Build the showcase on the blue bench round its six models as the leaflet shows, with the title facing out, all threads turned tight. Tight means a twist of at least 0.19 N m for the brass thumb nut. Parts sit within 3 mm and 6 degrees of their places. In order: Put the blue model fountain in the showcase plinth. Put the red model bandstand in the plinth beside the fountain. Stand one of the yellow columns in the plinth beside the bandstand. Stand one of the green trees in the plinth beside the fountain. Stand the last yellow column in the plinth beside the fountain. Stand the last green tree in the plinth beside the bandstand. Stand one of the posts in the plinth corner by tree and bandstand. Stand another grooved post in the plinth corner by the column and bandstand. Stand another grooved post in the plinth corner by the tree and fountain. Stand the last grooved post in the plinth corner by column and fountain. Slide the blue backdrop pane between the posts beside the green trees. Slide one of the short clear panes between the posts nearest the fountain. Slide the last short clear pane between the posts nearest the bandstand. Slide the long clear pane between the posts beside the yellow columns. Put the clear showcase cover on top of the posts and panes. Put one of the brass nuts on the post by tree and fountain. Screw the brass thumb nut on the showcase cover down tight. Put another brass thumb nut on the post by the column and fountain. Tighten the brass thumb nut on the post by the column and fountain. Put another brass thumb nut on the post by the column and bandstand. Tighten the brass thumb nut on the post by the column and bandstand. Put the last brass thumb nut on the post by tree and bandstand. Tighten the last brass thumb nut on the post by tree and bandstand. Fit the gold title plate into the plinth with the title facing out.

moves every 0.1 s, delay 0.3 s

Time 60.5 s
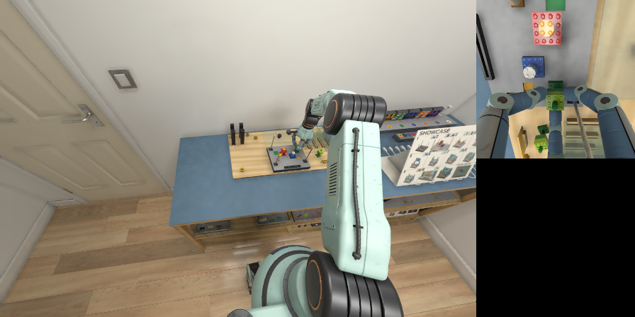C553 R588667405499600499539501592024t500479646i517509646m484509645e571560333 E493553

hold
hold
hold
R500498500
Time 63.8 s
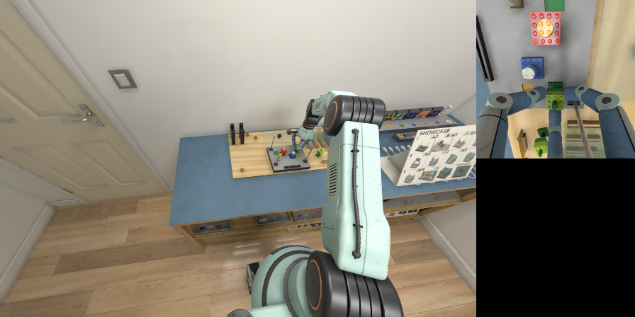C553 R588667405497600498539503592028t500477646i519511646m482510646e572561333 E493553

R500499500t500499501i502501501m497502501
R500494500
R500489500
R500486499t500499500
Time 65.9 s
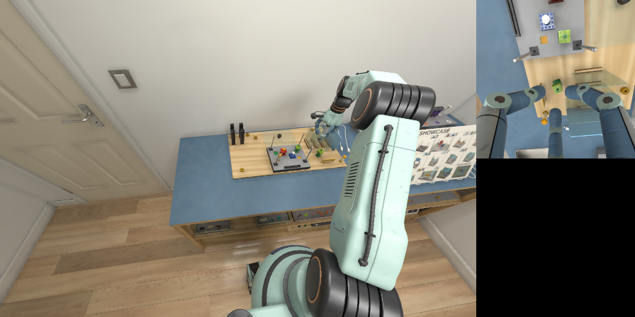C553 R615640399498600499554502584032t500476646i521512647m479512647e585550324 E493553

R552520488500509498500
R545530490501508499500
R530537494501505499500
R516540496
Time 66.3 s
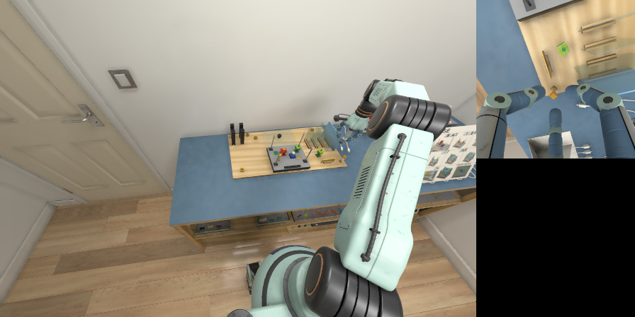C553 R640643393499600500565501576032t500476646i521512647m479512647e598561323 E493553

R505533499500501499500
R501524500
R500512500
R500504500
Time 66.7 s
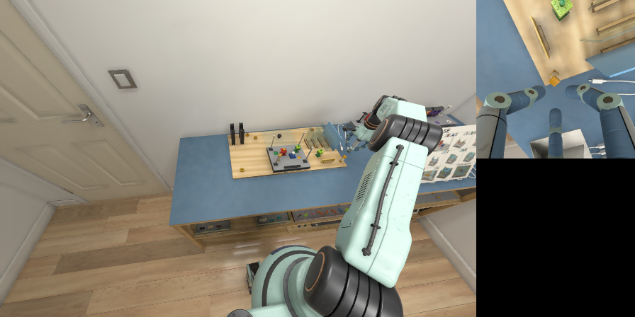C553 R652659391500600500570500571032t500476646i521512647m479512647e604572323 E493553

hold
hold
R500503500500505500500
R500507499500511500500
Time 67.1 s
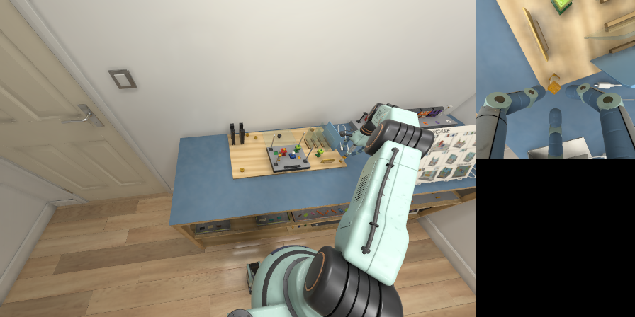C553 R652664391500600500570500571032t500476646i521512647m479512647e604574324 E493553

R500513499500513500500
R500516499500511500500
R500516500500507500500
R500512500
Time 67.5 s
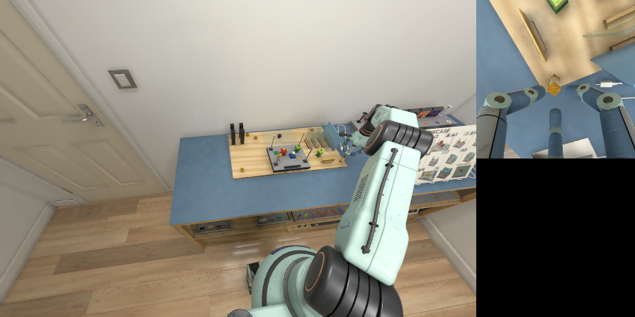C553 R652666391500600500577500563032t500476646i521512647m479512647e604575324 E493553

R500507500
hold
hold
hold
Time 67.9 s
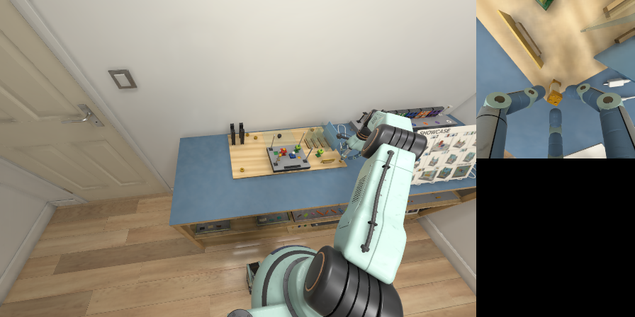C553 R652672390500600500583500556032t500476646i521512647m479512647e605579325 E493553

Rt500504500i495498500m505497500
hold
Rt500505500i495497500
Rt500504500i495497500m505497500
Rt500504500i495497500m505497500
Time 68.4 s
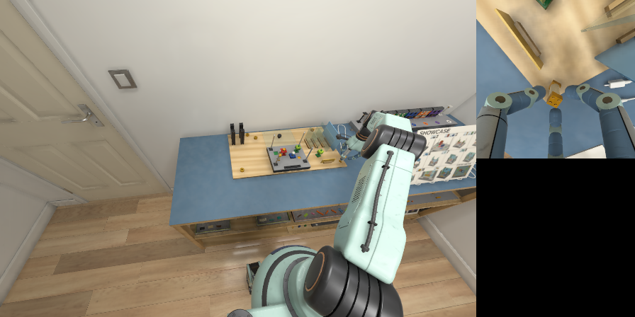C553 R652672390500600500583500557026t500479646i518511647m482510647e605579325 E493553

Rt500504500i495497500m505497500
Rt500505500i499499499m501500499
Rt500503499i495497497m506497497
Rt500507496i488493493m512494493
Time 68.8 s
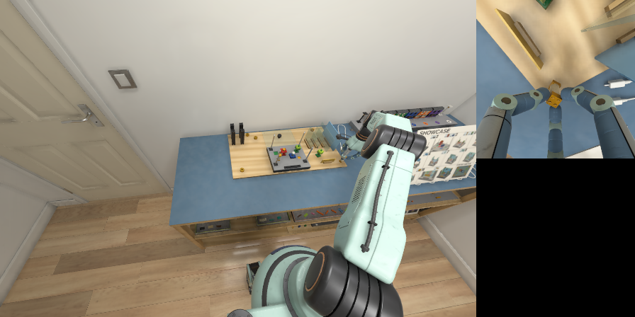C553 R652672390500600500582500557017t500483647i514508648m486508648e605579325 E493553

Rt500511494i482490490m518490490
Rt500512494i482490490m517490490
Ri483491490
Ri483492490
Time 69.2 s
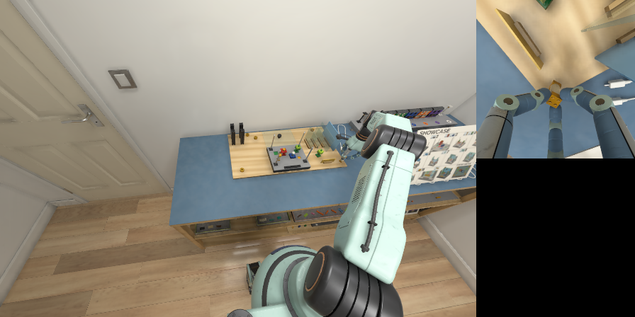C553 R652672390500600500582500557015t500484646i513507647m487507646e605579325 E493553

hold
Rm517492490
R500493500
R500482500
R497468500500499500500
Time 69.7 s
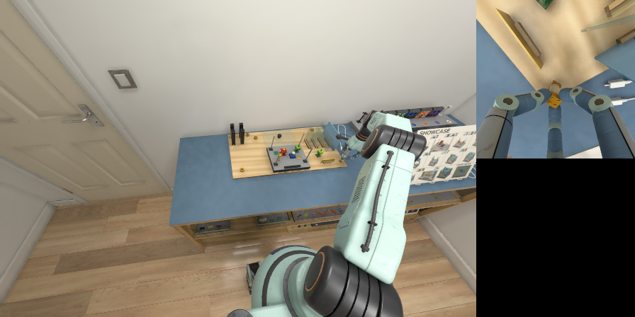C553 R652672390500600500582500557014t500484646i513507646m487507646e605579325 E493553

R494458500500497500500
R486451501500493500500
R477450502500488500500
R466456502499483500500
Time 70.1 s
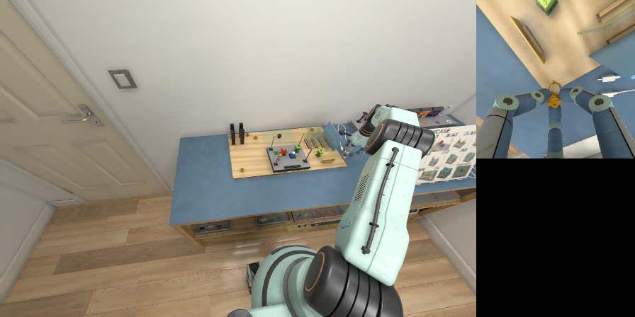C553 R651660390500600500581500558014t500484646i513507646m487507646e603570323 E493553

R455464502499477500500
R448476502499474500500
R443486503499471501500t500511494i483493490
R441494503499470501500
